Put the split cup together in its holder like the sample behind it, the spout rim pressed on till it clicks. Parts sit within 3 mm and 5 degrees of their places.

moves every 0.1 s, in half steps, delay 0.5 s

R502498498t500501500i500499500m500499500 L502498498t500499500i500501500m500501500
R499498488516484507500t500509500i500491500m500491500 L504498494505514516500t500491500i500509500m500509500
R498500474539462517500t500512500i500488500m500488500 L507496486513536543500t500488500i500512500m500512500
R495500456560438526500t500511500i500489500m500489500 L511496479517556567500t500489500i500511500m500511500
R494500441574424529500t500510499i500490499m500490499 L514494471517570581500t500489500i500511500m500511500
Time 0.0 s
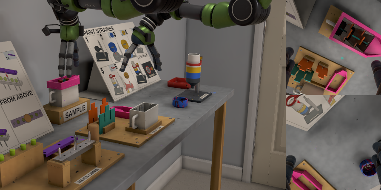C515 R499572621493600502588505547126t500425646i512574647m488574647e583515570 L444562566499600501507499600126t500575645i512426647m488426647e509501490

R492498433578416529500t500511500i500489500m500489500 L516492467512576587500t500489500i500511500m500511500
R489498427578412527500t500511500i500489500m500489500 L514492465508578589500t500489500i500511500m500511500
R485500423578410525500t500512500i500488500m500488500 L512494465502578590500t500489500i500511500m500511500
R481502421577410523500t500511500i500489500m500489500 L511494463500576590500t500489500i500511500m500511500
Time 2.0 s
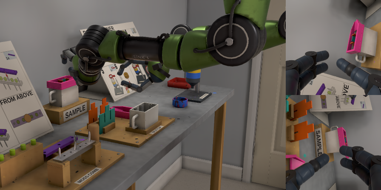C515 R484572569404527489472405513019t500483642i512519644m488519644e612524544 L448556541452508588520598502013t500514643i512484645m488484645e548524454

R478500438579410523500 L504486464457558595500t500503501
R482500443581412523500 L504486468457558595500
R481500449581412523500 L504486470455558595500
R485500453581412523500 L504486474453558595500
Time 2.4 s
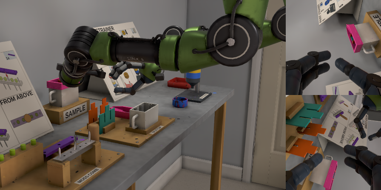C515 R480572556416528454489408463036t500473645i512526646m488526646e607524546 L449554535480508598468594486010t500513644i512486645m488486645e547523453

R487502459583414524500 L504486476451556595500
R488502465582414526500 L503488478452556593500
R492506473580418525500 L505490484461544576500
R493508480577424523500 L505494490475530548500
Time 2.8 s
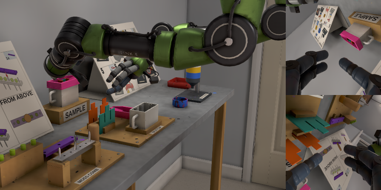C515 R477572546439543433526431432036t500473645i512526646m488526646e600523548 L450552529503526597422562486018t500518645i512483646m488483646e545523453

R497518486567438519500 L504496494488514525500
R499526492551454515500
R500528496531470510500
R502520498516484505500 L502498500
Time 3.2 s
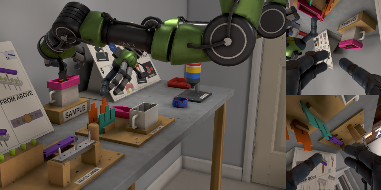C515 R476573539463566434565468431036t500473645i512526646m488526646e593522548 L450551525511554584401515503018t500518645i512483646m488483646e544523453

hold
R502502500
hold
hold
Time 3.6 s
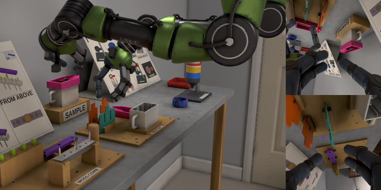C515 R475577537475583450587497451036t500473645i512526646m488526646e590521547 L450551524509562578401500512018t500518645i512483646m488483646e545523453

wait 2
R504498500 L504498500
L506498500
hold
R504498500
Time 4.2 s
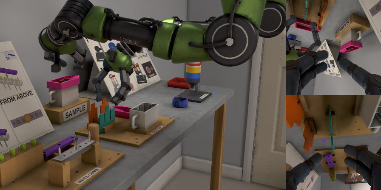C515 R475579537476585453589500455036t500473645i512526646m488526646e590521546 L450551524509562578401500512018t500518645i512483646m488483646e545523453

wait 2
R502500500t500501500i500499500m500499500
R502516500t500505500i500495500m500495500
R502532502
R502538502t500505500i500495500m500495500
R502532502t500505500i500495500m500495500
R502520500t500505500i500495500m500495500
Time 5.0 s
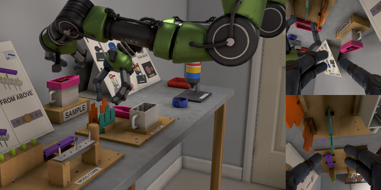C515 R475579537476585453589500455036t500473645i512526646m488526646e590521546 L451551524509562578401500512018t500518645i512483646m488483646e546523453

Rt500505500i500495500m500495500
Rt500505500i500495500m500495500
Rt500505500i500495500m500495500
Rt500505500i500495500m500495500
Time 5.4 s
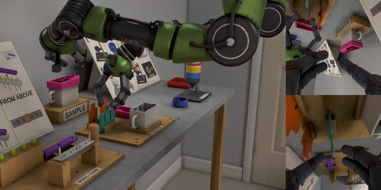C515 R475583537476585453589500455026t500478645i512521646m488521646e589521547 L451551524509562578401500512018t500518645i512483646m488483646e546523453

Rt500505500i500495500m500495500
Rt500505500i500495500m500495500
Rt500505500i500495500m500495500
Rt500505500i500495500m500495500
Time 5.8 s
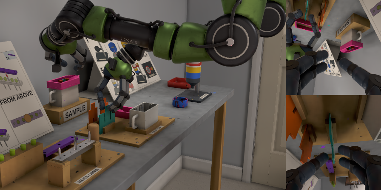C515 R475585537476585453589500455014t500484645i512515646m488515646e589521547 L451551524509562578401500512018t500518645i512483646m488483646e546523453

Rt500503500i500495500m500495500
Rt500506497i500495498m500495498
Rt500518490i500487493m500487493
R502494500t500528481i500479487m500479487
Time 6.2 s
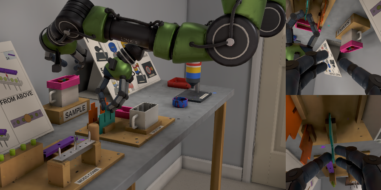C515 R475585537476585453589500455003t500490645i512510647m488510647e589521547 L451551524509562578401500512018t500518645i512483646m488483646e546523453

R502484500t500529480i500477486m500477486
R504466500m500477487
R508448503t500527482i500476487
R520422505500498498500
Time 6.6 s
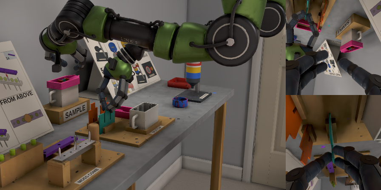C515 R475585537476585453589500455000t500491646i512507647m488507647e589521547 L451551524509562578401500512018t500518645i512483646m488483646e546523453

R535402510
R567400517498496496500
R599412525496496494500
R620444530495494492500
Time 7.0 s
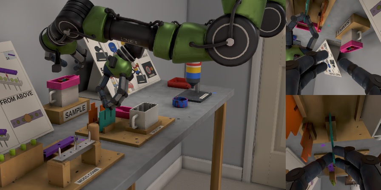C515 R475582537476585453589500455000t500494644i512507646m488507646e589521547 L451551524509562578401500512018t500518645i512483646m488483646e546523453

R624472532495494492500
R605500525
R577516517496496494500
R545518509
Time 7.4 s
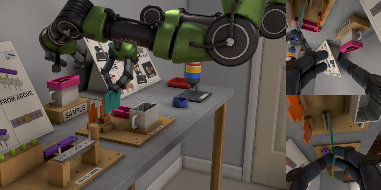C515 R481569539478585452590499456000t500494644i512507646m488507646e594522546 L451551524509561578401500512018t500518645i512483646m488483646e546523453

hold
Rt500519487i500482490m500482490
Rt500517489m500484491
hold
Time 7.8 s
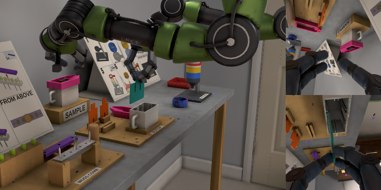C515 R499564544482585450591495458000t500494644i512507646m488507646e607524545 L451551524509562578401500512018t500518645i512483646m488483646e546523453

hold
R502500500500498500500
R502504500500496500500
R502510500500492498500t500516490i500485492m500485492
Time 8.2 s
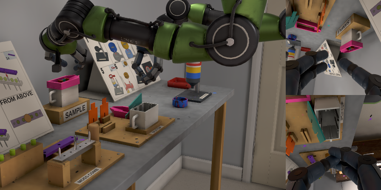C515 R502566545484585449591493459000t500502639i512501643m488501643e611524544 L451551524509562578401500512018t500518645i512483646m488483646e546523453

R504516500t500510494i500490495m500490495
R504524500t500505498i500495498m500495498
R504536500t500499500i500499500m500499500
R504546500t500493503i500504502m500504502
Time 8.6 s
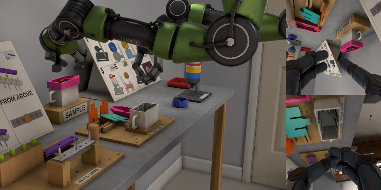C515 R502566545484585449591492459000t500502640i512501643m488501643e611524544 L451551524509562578401500512018t500518645i512483646m488483646e546523453

R504556500t500492503i500505502m500505502
R502562500
R502560500
R502554498
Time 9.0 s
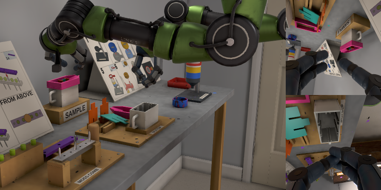C515 R503569545487585449592492462000t500501640i512502644m488502644e610524545 L451551524509562578401500512018t500518645i512483646m488483646e546523453

R502540498t500503498i500497498m500497498
R502526498t500516491i500487493m500487493
Rt500525484i500479488m500479488
Rt500521486i500482490m500482490
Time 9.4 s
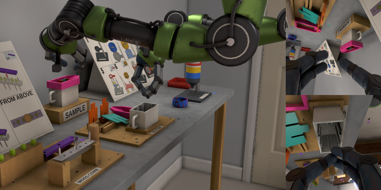C515 R503578545487585448592491462000t500496642i512506646m488506646e610524545 L451551524509562578401500512018t500518645i512483646m488483646e546523453

R502500500t500513493i500488494m500488494
Rt500505498i500494498m500494498
Rt500499501i500499500m500499500
Rt500494503i500504502m500504502
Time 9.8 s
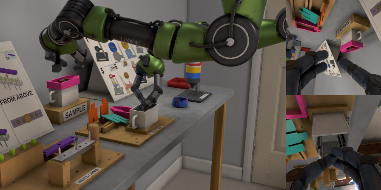C515 R503584545487585449592491462000t500498641i512503644m488504644e609524545 L451551524509562578401500512018t500518645i512483646m488483646e546523453

Rt500492503i500505502m500505502
Rt500491503i500507502m500507502
R502496500t500487503i500510502m500510502
Rt500488502i500510501m500510501
R502492500
R502480500t500496501m500504500
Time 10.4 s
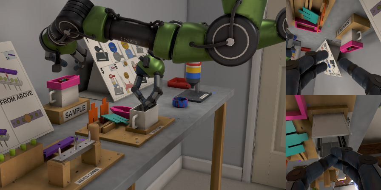C515 R503584545487585449592492462000t500498641i512504645m488504645e609524545 L451551524509562578401500512018t500518645i512483646m488483646e546523453

R500462498t500499501m500501500
R484446497502502506500t500502500i500497499m500496499
R462436497503504510500t500509496i500490496m500490496
R422442497507506515500t500501499i500497499m500498499
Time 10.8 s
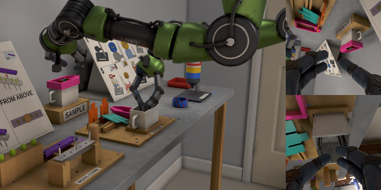C515 R503584545487585449592492462011t500485644i512513647m488514647e609524545 L451551524509562578401500512018t500518645i512483646m488483646e546523453

R384454494507506515500t500506498i500494498m500495498
R356476494507508511500t500496503i500505502m500505502
R346496494506508506500
R360516493506508500500
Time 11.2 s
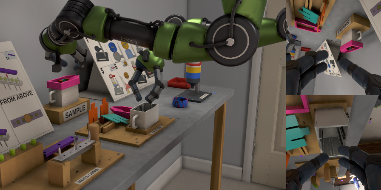C515 R501579545485585449592493462013t500484645i512515647m488514647e610524545 L451551524509562578401500512018t500518645i512483646m488483646e546523453

R384532494504508498500
R420542495
R452548497502506498500
R476550498
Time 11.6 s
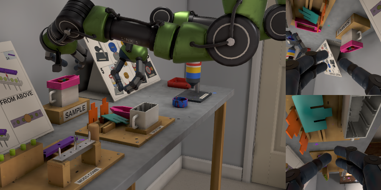C515 R484572544478585452591500458007t500487644i512511646m488511645e600523547 L451551524509562578401500512018t500518645i512483646m488483646e546523453

R492548501502502500500
R500536502
hold
R502508500
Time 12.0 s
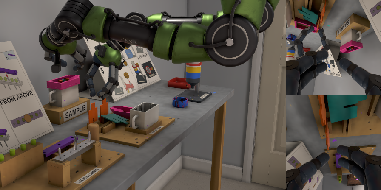C515 R466577543477586455589500455013t500484646i512514647m488514647e581518548 L450551524509562578401500512018t500518645i512483646m488483646e546523453

hold
hold
hold
R502498500t500504500i500496500m500496500
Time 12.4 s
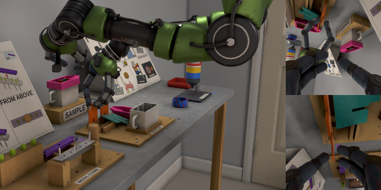C515 R464584543477587456589500454013t500484646i512514647m488515647e576516549 L451551524509562578401500512018t500518645i512483646m488483646e546523453

Rt500505500i500495500m500495500
Rt500505500i500495500m500495500
Rt500505500i500495500m500495500
Rt500505500i500495500m500495500
R502496500t500505500i500495500m500495500
R502492500t500506497i500495498m500496498
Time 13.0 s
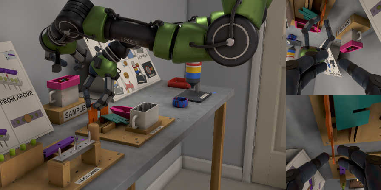C515 R464585543477587456589500454012t500485646i512514647m488514647e576516549 L451551524509562578401500512018t500518645i512483646m488483646e546523453

R502484500t500517490i500486493m500487493
R504468500498506500500t500527481i500478487m500479487
R508450499498514500500t500529480i500476486m500477486
R520426499498536500500m500477487
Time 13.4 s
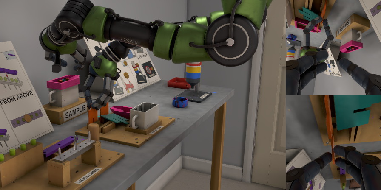C515 R464585543477587456589500454000t500491646i512508647m488508647e576516549 L451551524509562578401500512018t500518645i512483646m488483646e546523453

R534410498498560500500t500527482
R560408502496584498500t500527483
R584414506494598500500
R608428509494606500500
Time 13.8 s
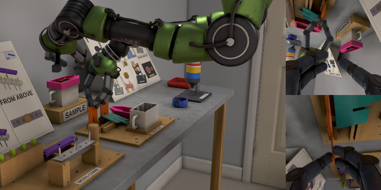C515 R464583543477587456589500454000t500493645i512507647m488507646e576516549 L451551524509562578401500512018t500518645i512483646m488483646e546523453

R626444510496608500500
R633462513496610500500
R633476513496608500500
R622490510496608498500
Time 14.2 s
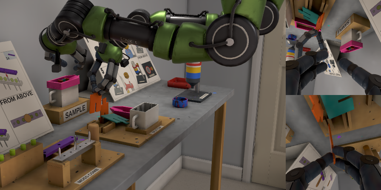C515 R468572543467586462575499434000t500494644i512507646m488507646e586520546 L451551524509561578401500512018t500518645i512483646m488483646e546523453

R606500509496602498500
R578512505496584498500
R554520504498562498500
R530518500498538498500
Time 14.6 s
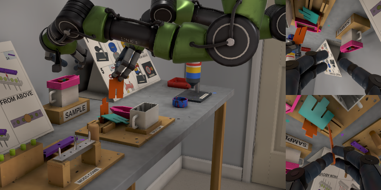C515 R485562545452586482528496404000t500494644i512507646m488507646e602523543 L451551524509561578401500512018t500518645i512483646m488483646e546523453

R516512499
hold
R504502500500502498500
R504500500t500526483i500476485
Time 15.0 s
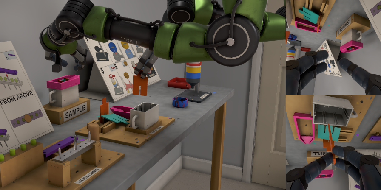C515 R501561547449585507475493404000t500494644i512507646m488507646e609524543 L451551524509562578401500512018t500518645i512483646m488483646e546523453

hold
R502502500
R504514498496498500500
R504530496492498501500
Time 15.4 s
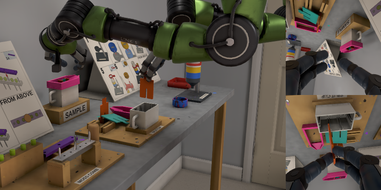C515 R505563547451586515459492409000t500494644i512507646m488507646e609524543 L451551524509562578401500512018t500518645i512483646m488483646e546523453

R506536496
R504536498
R504540500
R504548500
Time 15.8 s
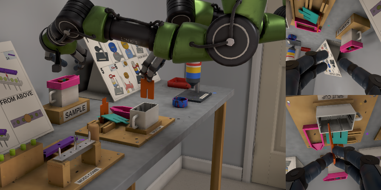C515 R505564547452586515459493409000t500494644i512507646m488507646e608524543 L451551524509562578401500512018t500518645i512483646m488483646e546523453

R504558500
R504562498
R504558498
R502550498
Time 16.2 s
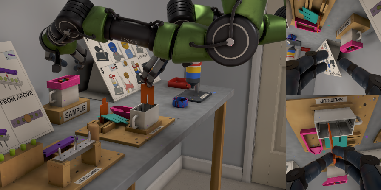C515 R505568547451586512460490409000t500494644i512507646m488507646e610524543 L451551524509562578401500512018t500518645i512483646m488483646e546523453

R502536500
R502522500
hold
R502504500
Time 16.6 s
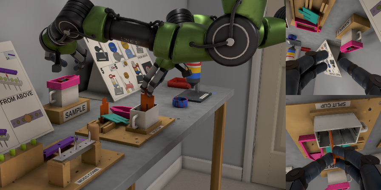C515 R505578547451586512460490409000t500494644i512507646m488507646e610524543 L451551524509562578401500512018t500518645i512483646m488483646e546523453

hold
hold
hold
Rt500520489i500481490m500482491 L526520536488510503500
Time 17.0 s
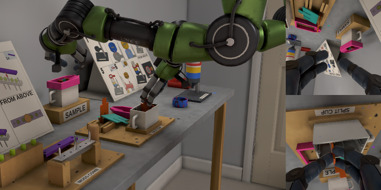C515 R505583547451586512460490409000t500494644i512507646m488507646e609524543 L451551524509562578401500512018t500518645i512483646m488483646e546523453

R504500500t500507497i500493497m500493497 L547544573478522506500
R504498500t500499500i500501500m500501500 L567564607469532508500
R504492500t500498500i500502500m500502500 L574574617467536510500
R502476500t500497500i500503500m500503500 L572578617465536510500
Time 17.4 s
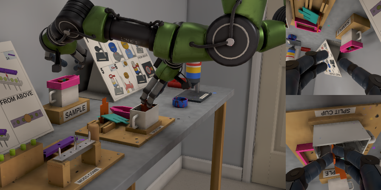C515 R505584547451586512460490409000t500494644i512507646m488507646e609524543 L451551524509562578401500512018t500518645i512483646m488483646e546523453

R502458500498498500500t500497500i500503500m500504500 L569584609465534512500
R501444508486490497500t500497500 L560582592467530512500
R503440520474478494500t500497500i500503500 L549582571471524510500
R502436552458464495500t500497501i500503500m500502500 L535572548479518509500
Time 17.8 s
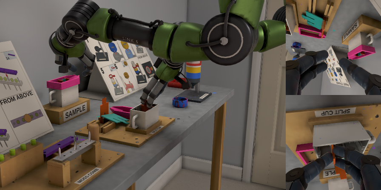C515 R505584547451586512460490409000t500492644i512509646m488509646e609524543 L457558535515570570403499523018t500518645i512483646m488483646e545523455

R504434586450454501500t500497501 L522564530
R506428625451450511500 L513558515494506504500
R508426649462450522500m500501500 L506550506
R509426663478454533500t500499500 L502534500
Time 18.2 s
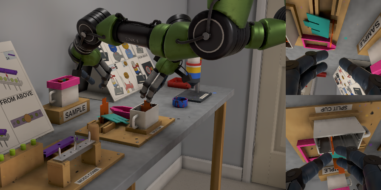C515 R505578547452587508462487408006t500488644i512512647m488512646e610524543 L467571551522582552408500540018t500518645i512483646m488483646e540522461

R509430669491458538500 L502520498
R510434671503462542500
R510434673513464545500 L502502498
R510436673525464548500
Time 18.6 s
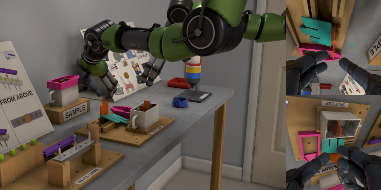C515 R506569560454585474483463409011t500485645i512514647m488514646e613524544 L470581556523586545411500545018t500518645i512483646m488483646e538521465

R510436671535464550500
R511438663547462553500
R510442649554464554500
R509458607545474541500
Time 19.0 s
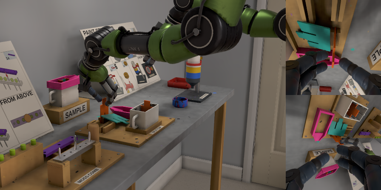C515 R506558585447573457512457411012t500485645i512514647m488514646e610524546 L470585556523587545411500546018t500518645i512483646m488483646e537521466

R506474563
hold
hold
hold
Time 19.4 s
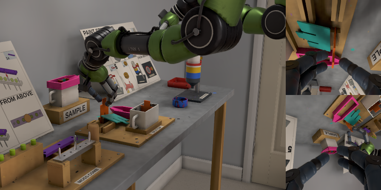C515 R507548611437565457539479411012t500485645i512514647m488514646e605523553 L470585556523587545411500546018t500518645i512483646m488483646e537521466

hold
hold
hold
L500498498
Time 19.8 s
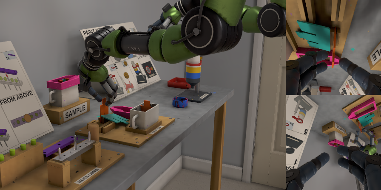C515 R507544622432562461549499413012t500485645i512514647m488514646e603522558 L471585556523587544411500546018t500518645i512483646m488483646e537521466

R500498496
hold
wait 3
R483520451479508483500t500491500i500509500m500509500 L500478498t500502500i500498500m500498500
R464542403458514463500t500483500i500517500m500517500 L500454494502498498500
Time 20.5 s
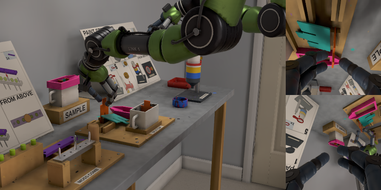C515 R507544622431562462549500413012t500485645i512514647m488514646e604522558 L470585556523587544411500546018t500518645i512483646m488483646e537521466

R449562362447520448500t500476500i500525500m500525500 L493428483513490489500
R442568344450522442500t500473500i500528500m500528500 L484414467528478476500
R441570338460524443500t500474500i500527500m500527500 L468400438546464467500
R439570336470524444500 L454390407559454462500
R439570334480526446500t500490500 L442384382565448462500
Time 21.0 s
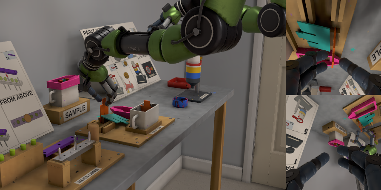C515 R507544621432562461548498412015t500483645i512515647m488515646e603522558 L470585556523587545411500546019t500519645i512483646m488483646e537521466

R439570334488528447500 L437382367567446462500
R441574334500532448500 L433384365571446461500
R443576338511538449500 L437392371571450461500
R448576352527548452500 L454420405556464470500
